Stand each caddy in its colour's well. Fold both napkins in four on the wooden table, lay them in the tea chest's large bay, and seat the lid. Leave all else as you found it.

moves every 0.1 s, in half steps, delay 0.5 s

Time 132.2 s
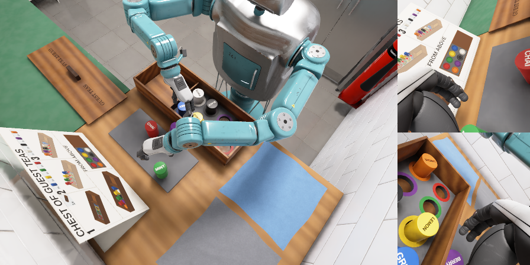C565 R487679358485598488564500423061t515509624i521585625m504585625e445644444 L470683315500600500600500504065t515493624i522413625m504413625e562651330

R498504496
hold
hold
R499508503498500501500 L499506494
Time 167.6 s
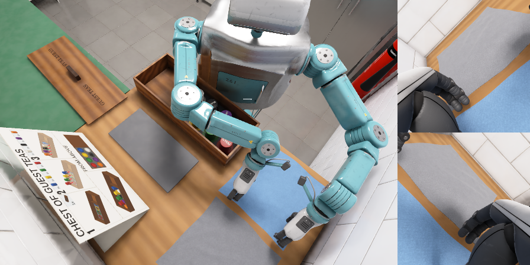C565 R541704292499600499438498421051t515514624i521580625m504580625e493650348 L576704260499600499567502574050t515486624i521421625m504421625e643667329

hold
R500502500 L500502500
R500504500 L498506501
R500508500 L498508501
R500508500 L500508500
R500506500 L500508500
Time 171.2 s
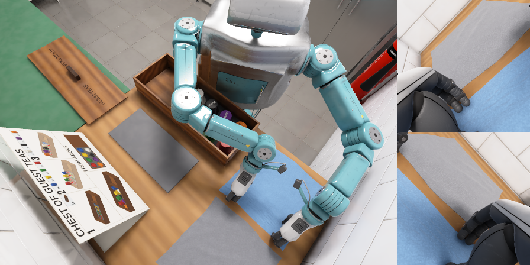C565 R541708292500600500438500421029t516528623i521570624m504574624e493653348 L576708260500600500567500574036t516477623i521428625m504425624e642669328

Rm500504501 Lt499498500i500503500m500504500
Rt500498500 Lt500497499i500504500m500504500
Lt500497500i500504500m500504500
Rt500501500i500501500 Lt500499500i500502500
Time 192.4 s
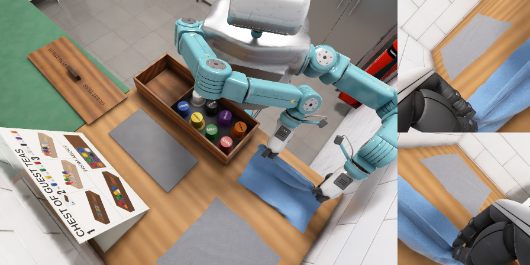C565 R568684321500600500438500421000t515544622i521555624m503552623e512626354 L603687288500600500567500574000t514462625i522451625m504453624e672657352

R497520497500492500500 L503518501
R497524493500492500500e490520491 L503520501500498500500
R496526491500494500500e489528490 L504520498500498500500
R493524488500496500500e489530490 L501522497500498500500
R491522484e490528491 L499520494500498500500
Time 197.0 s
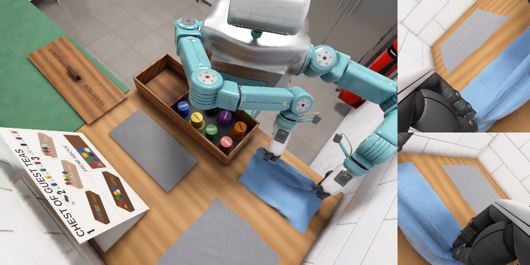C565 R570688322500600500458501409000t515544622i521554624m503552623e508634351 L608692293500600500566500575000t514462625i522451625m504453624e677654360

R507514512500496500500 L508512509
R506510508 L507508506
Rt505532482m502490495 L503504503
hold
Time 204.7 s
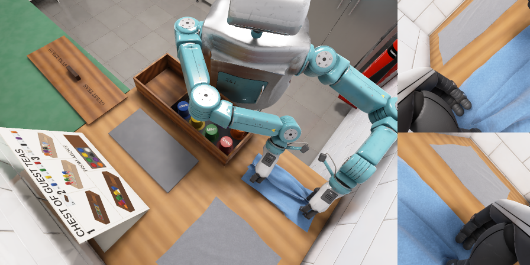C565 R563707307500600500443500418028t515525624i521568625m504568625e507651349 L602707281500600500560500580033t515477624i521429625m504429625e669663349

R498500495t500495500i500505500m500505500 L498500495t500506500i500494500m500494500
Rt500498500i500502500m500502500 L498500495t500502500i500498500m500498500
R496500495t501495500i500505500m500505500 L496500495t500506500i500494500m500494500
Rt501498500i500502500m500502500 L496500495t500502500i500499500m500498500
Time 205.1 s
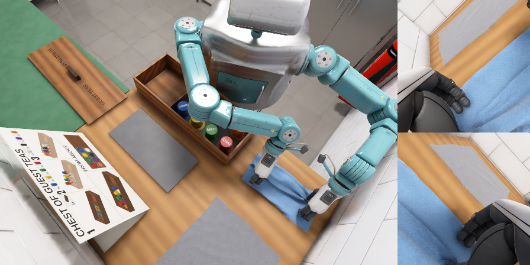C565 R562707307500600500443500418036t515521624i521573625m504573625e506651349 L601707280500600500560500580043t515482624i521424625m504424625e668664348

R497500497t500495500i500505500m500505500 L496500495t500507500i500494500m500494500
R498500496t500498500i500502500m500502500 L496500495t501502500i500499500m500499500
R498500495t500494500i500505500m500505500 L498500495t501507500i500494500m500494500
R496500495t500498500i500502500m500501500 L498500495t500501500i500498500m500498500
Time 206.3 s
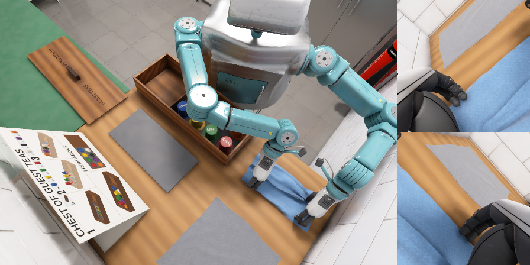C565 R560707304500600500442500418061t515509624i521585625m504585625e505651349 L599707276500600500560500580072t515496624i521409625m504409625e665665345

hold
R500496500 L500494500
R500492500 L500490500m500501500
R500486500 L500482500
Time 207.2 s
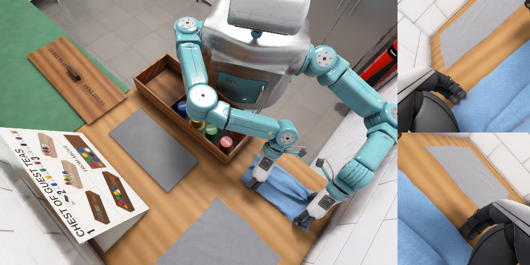C565 R559705303500600500442500418067t515506624i521588625m504588625e505650349 L599705276500600500560500580081t515501624i521405625m504405625e665665345

R507482510500496500500t500507500i500496500m500497500 L506484508t500496500i500504500
R508484514500496500500t501515499i500489500m500494500 L507486510499500498500t500492500i500504500m500503500
R508486514500496500500t500502500i500499500m500499500 L507490510t500503499i500498499m500502500
R506488513500496500500t500497500i500501500m500499500 L506494508t500500499i500503500m500505500
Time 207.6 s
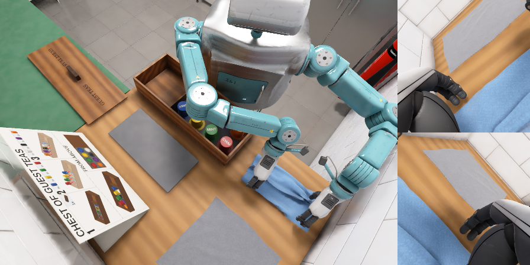C565 R560701304500600500443500418064t515508624i521586625m504586625e505648349 L599700276500600500560500580076t515498624i521408626m504407625e665663345

R505492511i500503500 L505496507t500497500i500501500m500502500
R504496509500498500500 L504498505t501483499i500510500m500505499
Lt500498500i500500499m500501500
Lt500505500i500500499m500501500
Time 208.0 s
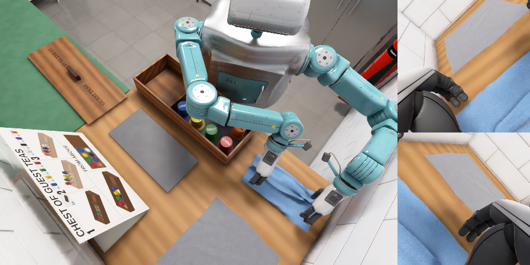C565 R561697306500600500445500417047t516518624i521579626m504582625e505646349 L600697278500600500560500580063t515490625i521413626m504411625e667662346

Li500497500
hold
R502500499t500501500i500499500m500499500 L501500502500502500500t499500500i500502500m500502500
R507500501501498502500 L501500506t500499500i500502500
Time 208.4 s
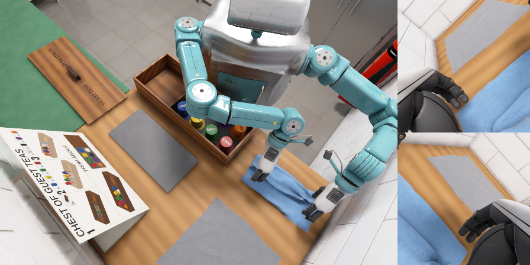C565 R562696308500600500446500416056t515512624i521582626m504583625e504646349 L601696279500600500560500580049t516481624i521419626m504416625e667661347

R513500505501496502500t500502500i500498500m500498500 L500500515500502500500t500497500i500502500m500503500
R521502508500494500500t500506500i500496500 L502502523500504500500t500496500i500502500m500501500
R527506508500492500500t500502500i500498500m500498500 L503504527500504500500t501486498i500509499m500504499
R530510509500492500500t500506500i500496500m500498500 L502508530500504500500t500496500i500505500m500505500
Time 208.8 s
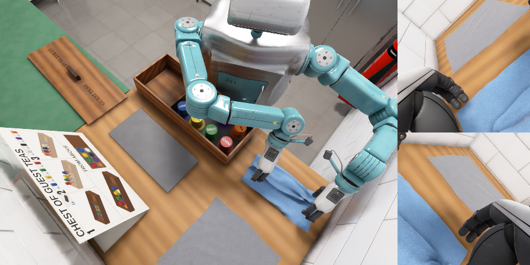C565 R562696308500600500446500416056t515512624i521582626m504582625e505646349 L601696279500600500561500579059t515490624i521416625m504416625e667661347

R530512509500492500500t501514498i500490499m500494499 L501512532501504502500t500496500i500505500
R524514509500494500500t500501500i500499500m500499500 L501514528503504501500i500503501m500504501
R518518507500496500500t500496500m500499500 L502516519502504499500t500498500i500502500m500501500
R510522502e505530502 L500520511t501487498i500508499m500504499
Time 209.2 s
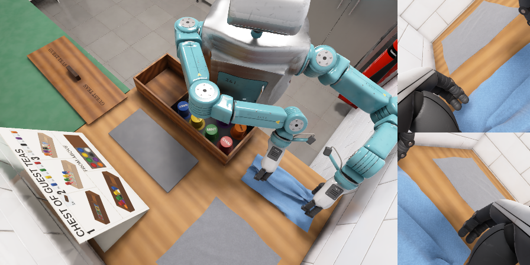C565 R566697309500600500450500413049t515516624i521579626m504581625e508646349 L601697284501600500563500578050t515485624i521420625m504419625e670661350

R504524500e501544502 L500522504t500499500i500501500m500503500
R500522500e498536501 L500522500t500494499i500505499m500504499
R500520500 L500524500t499506501i500497500m500501500
R500518500 L500520500
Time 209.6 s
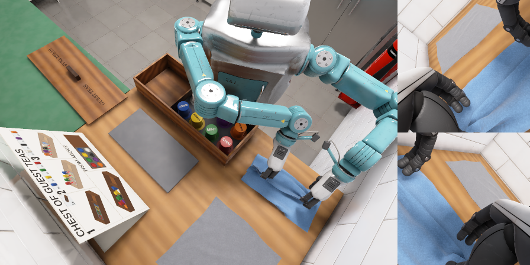C565 R571700311499600500454500411042t515520624i521576625m504578625e512648350 L602700289500600500565499576041t515481624i521426625m504424626e672660353

R500514500 L500514500m500499501
hold
hold
hold
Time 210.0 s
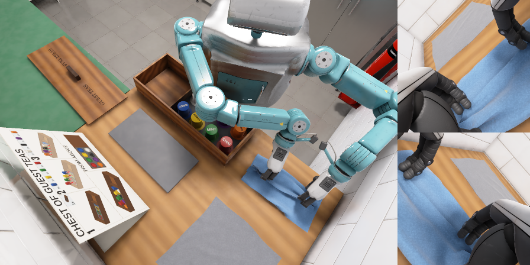C565 R572704311499600500454500411046t515516624i521577626m504578625e512655350 L602705290501600501565499576031t516475624i521430625m504427625e673661354

hold
R500502500 L500502500
R500504500 L500504500
R500504500 L500504500
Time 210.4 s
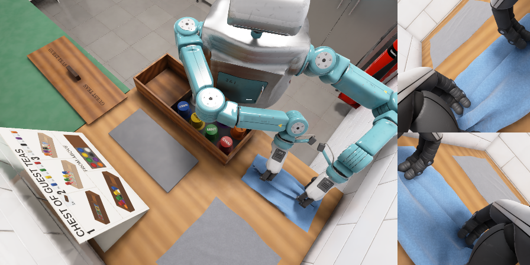C565 R572706311500600500454500411046t515516624i521577626m504578625e512656350 L602706290500600501565499576038t515480624i521427625m504426626e673661354

R500504500 L500504500
L500504500
R500504500 L500504500
R500504500 L500504500i500500501
L500504500
hold
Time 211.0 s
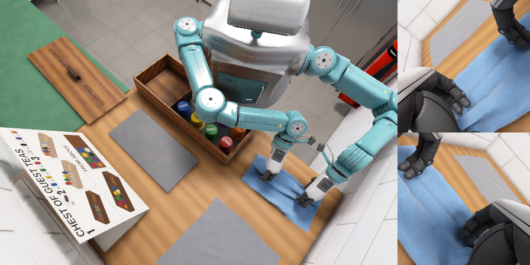C565 R572707311500600500454500411046t515516624i521577626m504578625e512656350 L602707290500600501565499576038t515480624i521427625m504426626e673661354

L500502500500500500500
hold
hold
Li500499500m500500499
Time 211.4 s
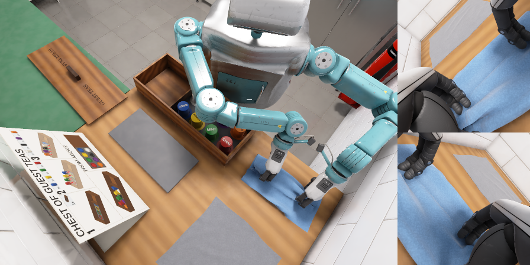C565 R572707311500600500454500411046t515516624i521578626m504578625e512657350 L602708290500600500565499576039t515480624i521427626m504426626e673661354

R500502500
L500504500
R500504500
Rt500498500i500501499m500502500 Lt500502500i500498500m500498501
R499504498i500502499 Li500497500
R498502496 L498504496
R498502495t500497500i500504500m501505500 L498504495t500503500i500494500m500496500
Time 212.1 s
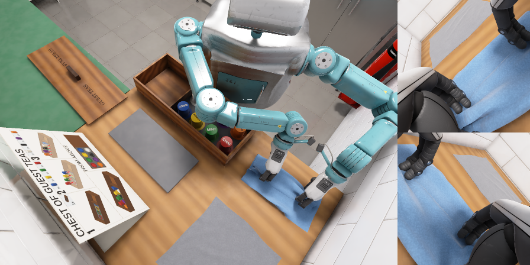C565 R572708311499600500454500411046t515516624i521578626m504578625e512657350 L602708290500600500565500576039t515480624i521426626m504426625e673661354

R498504495t500498500i500503501m501504501 L495504493t500501500i500495500m500498500
R498504495t500496500i500507501m501507501 L496504495t500505500i500491500m500493500
R496502495t500498500i500504500m500505501 L496502495t501501500i500495500m500497500
R495504493t500495500i500508500m500509501 L495504493t501506500i500490500m500492500
R497504493t500498500i500504500m500505500 L495504493t500502500i500495500m500496500
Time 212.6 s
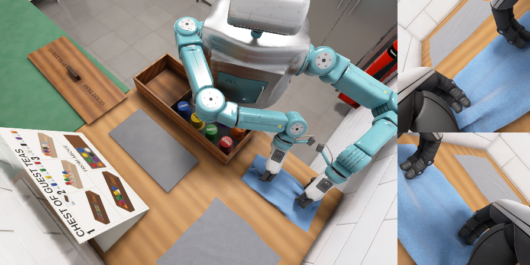C565 R572708311499600500454500411050t515514624i521579625m504579625e512657350 L601708289500600500565500576043t515482624i521425625m504424625e672662354

R497504493t500495500i500507500m500509500 L495504493t500507500i500490499m501491499
R498502495t500498500i500503500m499506500 Lt500502500i500495500m501495500
R498502495t500495500i500507499m499509500 L496502495t500507500i500491499m501491500
R498504495t500497500i500503500m499505501 L495502493t500503500i500496500m500495500
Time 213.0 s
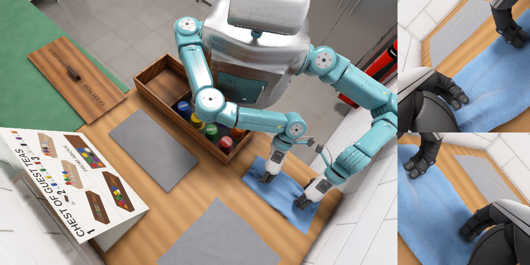C565 R571708310499600500454500411059t515511624i521585625m505584625e512657350 L601708288500600500565500576052t515486624i521418625m504419625e672663353

R497504493t500494500m500507500 L495504493t500506500i500493500m500492500
Rt500497500i500498500m500504500 L496504495t500503500i500501501m500495500
R498502495t500495500i500501500m500507500 L496504495t500506500i500500501m500493500
R498502495 L498504495
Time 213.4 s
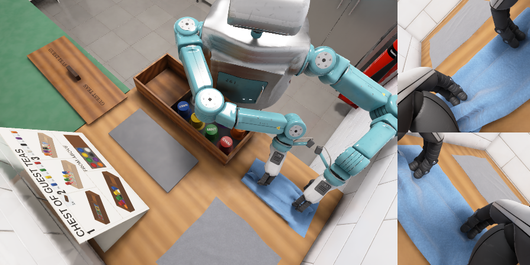C565 R571708309499600500454500411069t515507624i521591625m504591625e512657350 L600708288500600500565500576065t515491624i521410625m505411625e671663352

R498504495 L498504496m499496500
Rm501501501 Lm499500501
Rm501500501 Lm500504501
Rm501499501 Lm500505501
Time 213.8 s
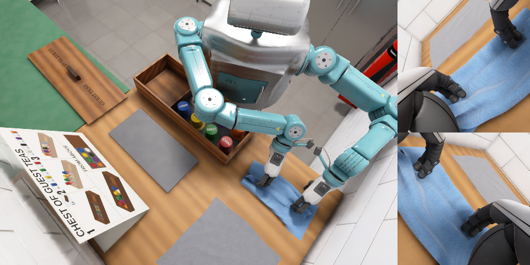C565 R570708308499600500454500411078t515502624i521593625m504596625e511657350 L599708287500600500565500576076t515496624i521406625m505405625e670664351

Rm501498501
Lm500504500
R500504500m500497500
R500500500 L500500500i500500499
R500492500m500496500 L500494500t500501500i500499499
R500482500 L500484500
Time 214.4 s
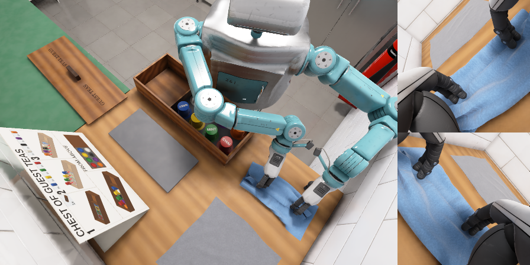C565 R570708308499600500454499411082t515499624i521595625m504598625e511657350 L598708286500600500565500576079t515500624i521407626m504404625e670664351

R500474500i500499500 L500474500i500499500m501500500
R501476502 L500474500m500499500
R500482500t500502500i500497500m500498500 L502482499t500499500i500502501m500501500
R499488503t500505501i500496501 L504488498t500496501i500505501
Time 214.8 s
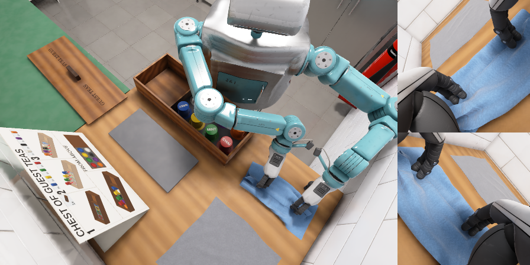C565 R570707307499600500454500411081t515499624i521595625m504595625e511656350 L599708286500600500565500576078t515500624i521407625m504407625e670664350

R499492503t500502500i500498500m500499500 L505490498t500499500i500502500m500501500
R500492504501500497500t500502500i500498500e497490499 L507490497500498500500t500496500i500504500m500504500
R499494507501502497500t501514500i500490500m500495500e493484499 L510492498t500496500i500503500m500505500
R500494509t500502500i500497500m500496500 L512492497t500497500i500505500m500505500
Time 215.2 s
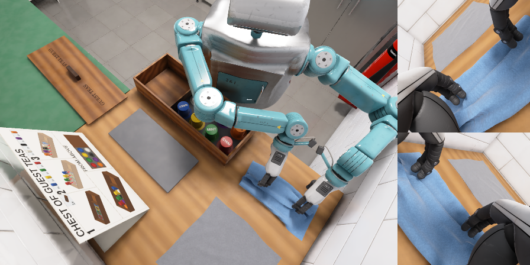C565 R570702308499600500454500411079t515500624i521593625m504593625e511654350 L599703286500600500565500576079t515500624i521406625m504407625e670663350

R500496509500502500500t500503500i500495500m500494500 L512494497500498500500t500496500i500504500m500505500
R500496509t500502500i500495500m500495500 L513496494t500491500i500504500m500505500
R498496510500502500500t500505500i500495500m500494500 L514498496t500490500i500506500m500506500
R498498510t500509500i500495500m500494500 L512498497t500490500m500505500
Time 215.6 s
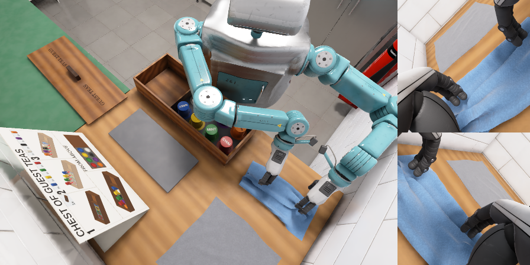C565 R569701309501600501453501412070t515505625i521588625m504591625e510652350 L600701286500600500565499576070t515496625i521411626m504411625e670662351

R499498507t500504500i500495500m500494500e497490499 L512498497t500497500i500505500m500506500
R499500507t500508500i500495500m500495500e496488500 L511500495500498500500t500497500i500505500m500505500
R499500507500502500500t500504500i500495500m500494500 L509500496t500495500i500506500m500506500
R499504507t500505500i500495500m500495500 L507504497t500496500i500505500m500505500
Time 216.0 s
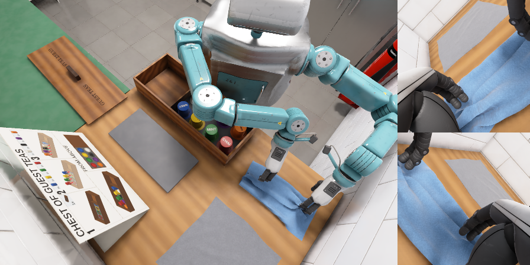C565 R569700311501600500452501412057t515511625i521581625m504584625e510652349 L603700285500600500564500577057t515488625i521416626m504417625e671661352

R500508504t500504500i500495500m500495500 L507508497t500496500i500505500m500505500
R499510503t500504500i500495500m500495500 L507510497t500495500i500506500m500505500
R499510503t500505500i500495500m500495500 L505510498t500495500i500506500m500505500
R499508503t500505500i500495500m500495500 Lt500494500i500506500m500505500
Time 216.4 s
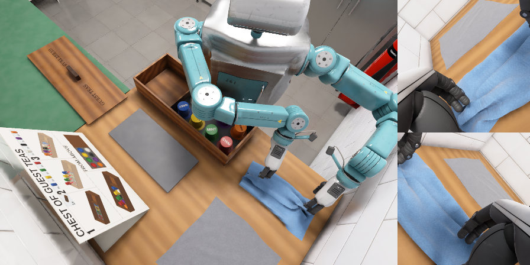C565 R569699312501600500452501412043t515518625i521576626m504577626e509650349 L605700284500600500563500577044t515483625i521423626m504424625e672660352

Rt500506498i500496499m500498499 L501506497t500494498i500504499m500502499
R500502500t501517495i500489497m500494498 Lt501484495i500511497m500506498
Rt500502500i500499500m500499500 L500502500t500499500i500501500m500501500
Rt500508498i500495499m500497499 Li500498501
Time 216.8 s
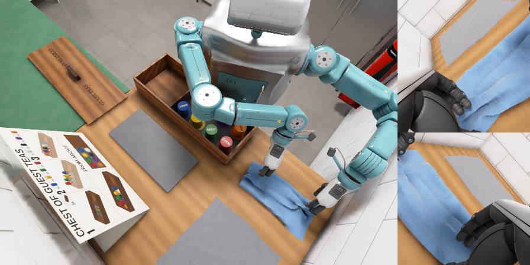C565 R569701313501600501451501413033t515523625i521569626m504571626e509651349 L607701283500600500563500578032t515477625i521430626m504430625e672660353

Rt499493502i500505501m500501501
Ri500504501
R501506502 L507506501
R502516504 L516512502
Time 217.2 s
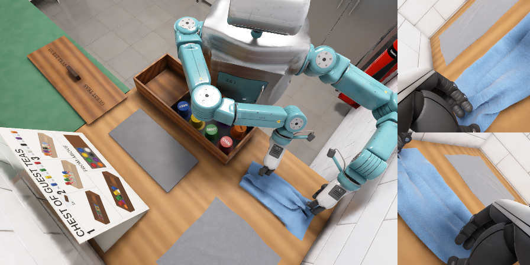C565 R569702313501600501451501413014t516535622i521561624m504566624e509652349 L607702283500600500563500577014t516466622i521439624m504435624e672661353

R502520504 L516518502
R502520504 L508522499
R501514502498500501500 L502516499
L500506500
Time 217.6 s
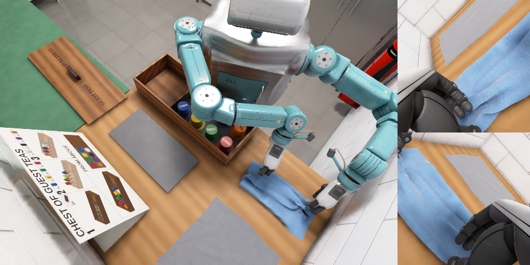C565 R569702313501600501451501413023t515529624i521566625m504567625e509652349 L607703283500600500563500577023t515472625i521434625m504434625e672661353

hold
L500500500
hold
R500502500 L500502500
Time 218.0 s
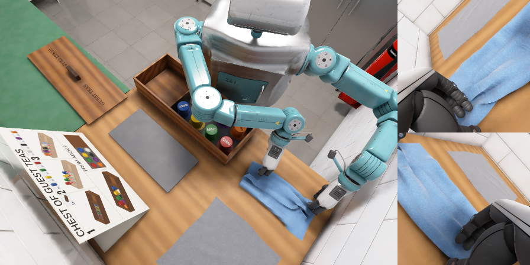C565 R569706314500600500451500413024t515528624i521566625m504567625e509654350 L609706283500600500563499577023t515472625i521434625m504434625e673661355

R500504500 L500504500
R500506500 L500506500
L500506500
R500504500 L500506500
R500506500 L500506500
R500506500 L500506500
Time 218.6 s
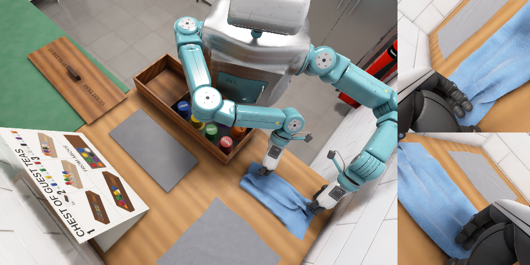C565 R569707314500600500451500413024t515528624i521566625m504567625e509654350 L609707283500600500563500577023t515472625i521434625m504434625e673661355

R500506500t500501500i500498500m500499500 L500508500t500498500i500502500m500501500
Rt500505500i500495500m500495500 Lt500494500i500505500m500505500
hold
R502506499503500501500i500495500m500495500 Lt500494500i500505500m500504500
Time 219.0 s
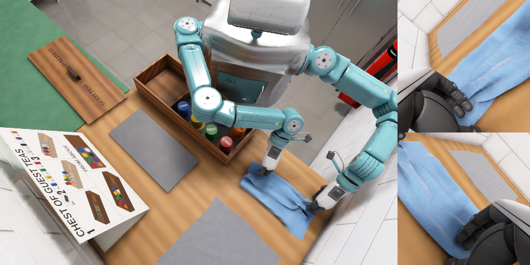C565 R569708314500600500451500413024t515528624i521566625m504567625e509655350 L609708283500600500563500577023t515472625i521434625m504434625e673661355

Rt500503500i500495500m500495500 Lt500495500i500505500m500505500
R501504502t500503500i500495500m500495500 Lt500494500i500505500
Rt500503500i500495500m500495500 Lt500494499i500505500m500504500
R500506500t500504500i500494500m500495500 L502506499t500493499i500506500m500505500
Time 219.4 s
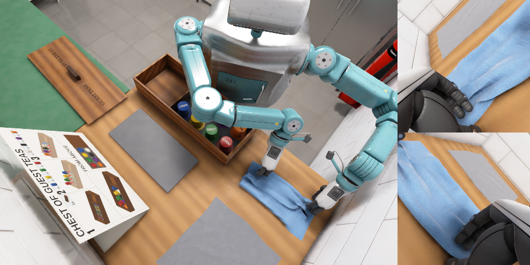C565 R569708314500600499451499413018t515530624i521564625m504564625e509655350 L609708283500600500563500578018t515470625i521437625m504437625e673661355

Rt500505500i500494500m500495500 Lt500493499i500506500
Ri500498500m500495500 Lt500495500i500506499m500505500
R501506502t500502499i500500499m500494499 Lt500495500i500507498m500505500
Rm500494499 Lt500493499i500507498m500505500
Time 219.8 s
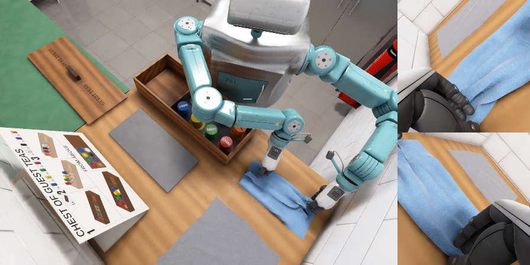C565 R569708314500600500451500413010t515534624i521558626m504558625e510655350 L609708283500600500563500578009t515466625i521442626m504442625e673661355

R500504500t501513496i499491497m500497498 Lt500493499m500505500
Rt503527490i498481493m500494496 L500508500t500492498i499502499m500501499
R502504499t505538480i498474487m501490493 Lt502479492i498512495m500506497
Rt505536480i498475486 L500506500t504465482i497521489m501510494
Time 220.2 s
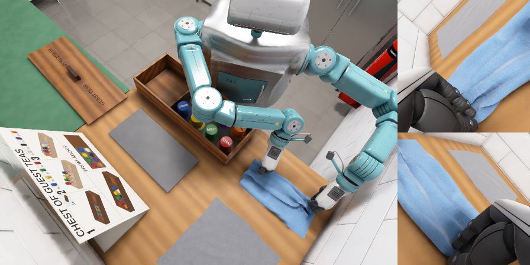C565 R569708314500600500451500413006t515534625i521555626m504554626e510655350 L609708283500600500563500577000t515461625i521447626m504447625e673661355

R500506500i499475486m500490494 Lt506460477i497526486m501512493
L502506499
Ri497475486
hold
